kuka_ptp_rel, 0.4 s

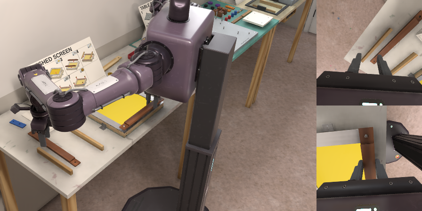R joints 70 48 -119 138 -68 -41 100, 188 -162 59, 0 0 -100, -97 25 0, 29. L joints 85 70 -95 108 -80 -5 -33, 421 338 156, 0 0 -100, 34 -94 0, 40. Torso joints 822. Base. Camera -291 1163 1131, 25 -75 -61, -93 -37 7

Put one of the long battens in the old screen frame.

R: PTP_REL {A1 -1.46, A2 -0.16, A3 -0.65, A4 -1.93, A5 2.15, A6 -1.12, A7 -2.58}
R: GRIP(42.1)
